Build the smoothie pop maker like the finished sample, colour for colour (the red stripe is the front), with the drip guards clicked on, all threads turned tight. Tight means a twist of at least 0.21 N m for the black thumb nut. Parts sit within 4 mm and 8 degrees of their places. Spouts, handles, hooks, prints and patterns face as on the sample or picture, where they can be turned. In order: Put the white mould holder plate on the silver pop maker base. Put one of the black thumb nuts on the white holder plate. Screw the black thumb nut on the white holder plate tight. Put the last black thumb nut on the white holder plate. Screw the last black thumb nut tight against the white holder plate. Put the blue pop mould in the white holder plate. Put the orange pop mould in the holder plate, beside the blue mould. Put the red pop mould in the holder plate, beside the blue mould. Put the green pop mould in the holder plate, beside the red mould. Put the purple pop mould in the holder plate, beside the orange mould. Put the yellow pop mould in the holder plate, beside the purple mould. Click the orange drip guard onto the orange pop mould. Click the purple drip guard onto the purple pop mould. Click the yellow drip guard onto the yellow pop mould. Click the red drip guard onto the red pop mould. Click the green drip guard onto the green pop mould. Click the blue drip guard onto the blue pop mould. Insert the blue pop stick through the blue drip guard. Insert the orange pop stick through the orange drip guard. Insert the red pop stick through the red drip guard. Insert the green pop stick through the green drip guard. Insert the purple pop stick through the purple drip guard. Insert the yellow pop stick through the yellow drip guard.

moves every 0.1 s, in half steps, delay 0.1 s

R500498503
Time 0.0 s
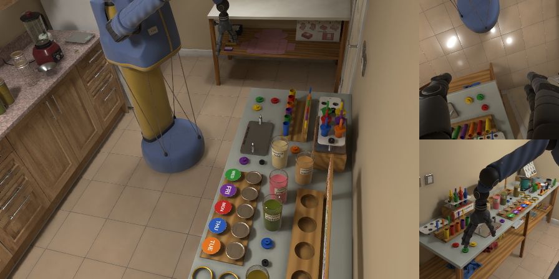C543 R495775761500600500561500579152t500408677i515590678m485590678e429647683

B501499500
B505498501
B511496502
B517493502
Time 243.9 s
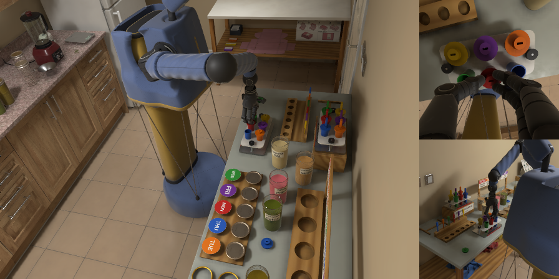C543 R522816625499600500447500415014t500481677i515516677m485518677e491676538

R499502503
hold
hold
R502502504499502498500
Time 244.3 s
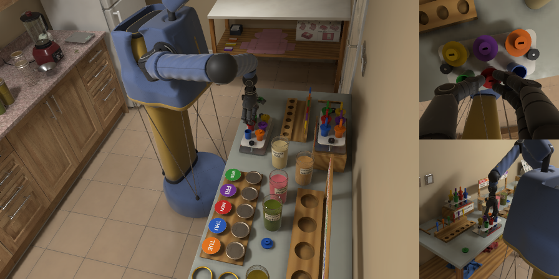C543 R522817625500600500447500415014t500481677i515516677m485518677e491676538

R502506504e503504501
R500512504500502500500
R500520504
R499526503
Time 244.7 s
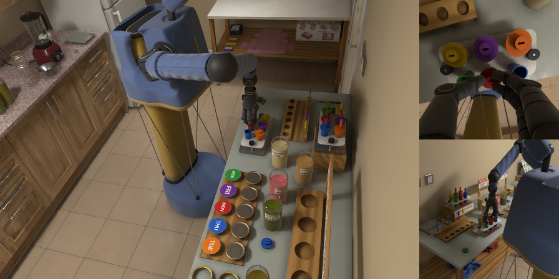C543 R522817625500600500446500416014t500480677i515516677m485518677e492676538

R499528503
R499528503
hold
R499518503
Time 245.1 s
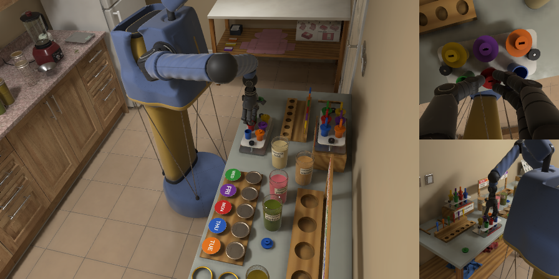C543 R522818625500600500446500416014t500480677i515516676m485518676e492677538

R499510503
R499502503
R497494503
R498494505
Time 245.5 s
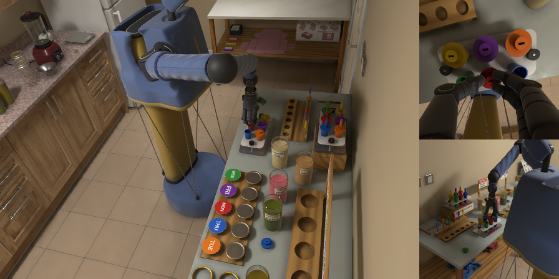C543 R522817625499600500446499416014t500480677i515516677m485518677e491677538

hold
hold
hold
R499496503t500509496i500495498m500494498
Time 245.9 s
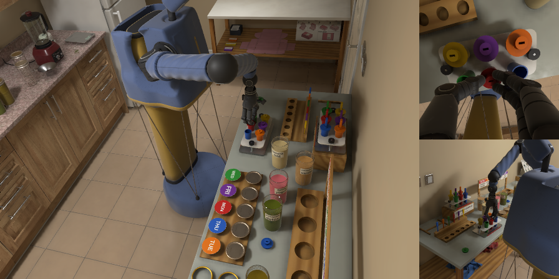C543 R522817626500600500446500416013t500481677i515516677m485518677e491676538

R501494502t500503499i500498499m500498499
Rt500499500i500501500m500501500
Rt500498500i500503500m500503500
Rt500496500i500504500m500504500
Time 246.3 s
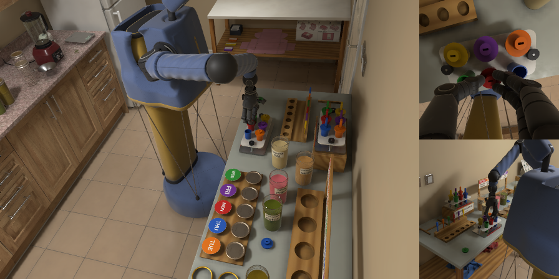C543 R523816625500600500446500416016t500479677i515517677m485519677e491676538

Ri500504500m500504500
Rt500497500i500504501m500502501
Ri500503501m500501501
R499494503i500503501m500501501
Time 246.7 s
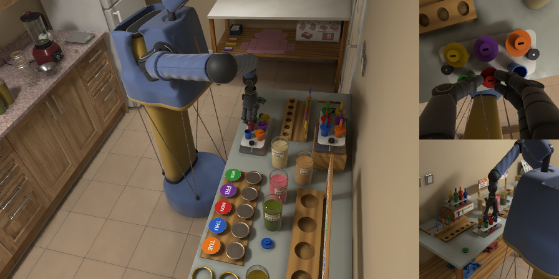C543 R523816625500600500446500416023t500476677i515521678m485522678e491676538

R499484503
R499472507
R501464517498502501500e497470512
R507466536e516470530
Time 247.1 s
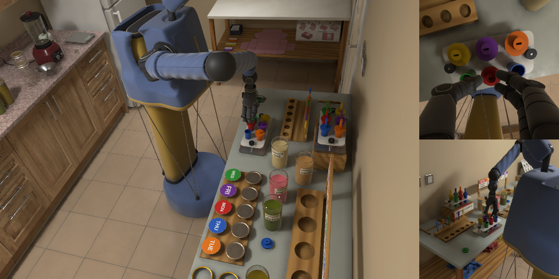C543 R523812627500600500446500416024t500476677i515523678m485523678e490672539

R515478563e541482548
R518496586e564502566
R524512599498500501500e579514579
R524522603e582522586
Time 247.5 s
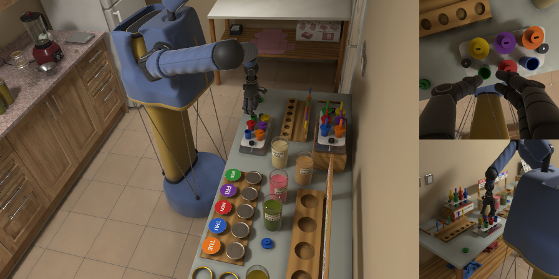C543 R527811645499600498445498416024t500476677i515523678m485523678e503670554

R523528606e581528589
R522530604500498500500
R522530604
R522530604500500500500
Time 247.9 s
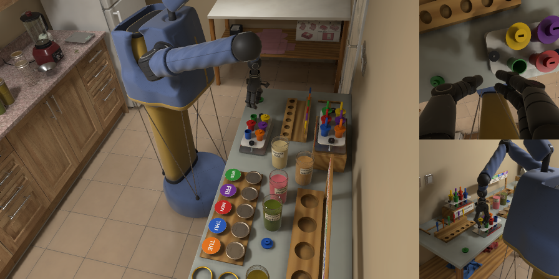C543 R532817665499600498446497416024t500476677i515523678m485523678e520676574

R524532603e557534595
R524532603497500499500
R522530604
R522530604500500500500
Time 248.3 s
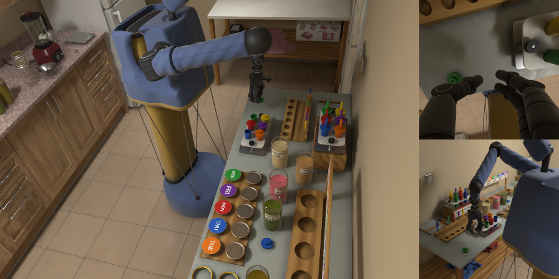C543 R537825689498600496446496416025t500476677i515523678m485523678e532683597

R524530603
R522528595500500500500
R517524582e521522578
R512516562e513516560
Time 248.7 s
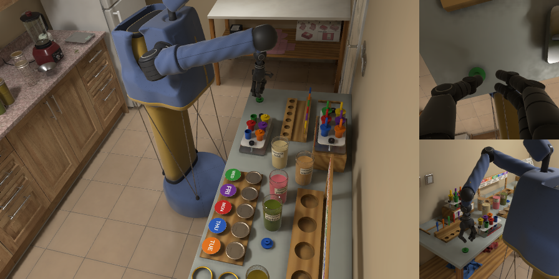C543 R541830706497600496446495416025t500476677i515523678m485523678e539690616

R508510542
R503506523
hold
R498498501
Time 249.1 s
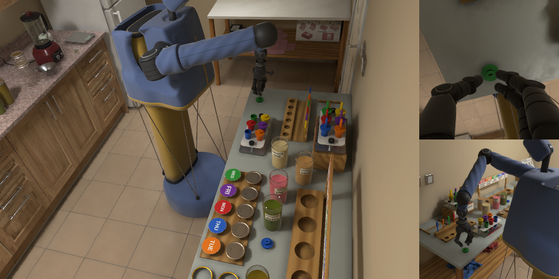C543 R543832712497600496446495416025t500476677i515523678m485523678e540692622

hold
hold
hold
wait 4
R497498499
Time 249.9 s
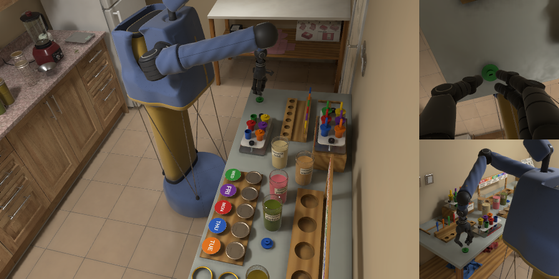C543 R543832712497600496446496416025t500476677i515523678m485523678e540692622

hold
hold
hold
R497504499500496500500
R497510499500492500500
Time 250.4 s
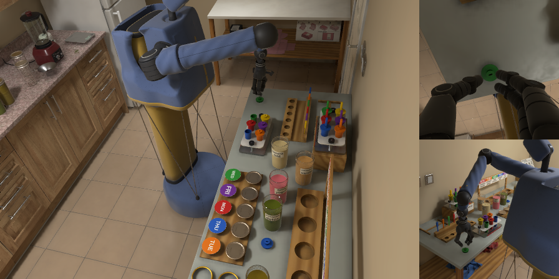C543 R542833712497600496447495415025t500476677i515523678m485523678e540692621

R496518500500484500500
R496526500500476500500
R495534498500476500500e507536501
R495536498499480498500e510560489
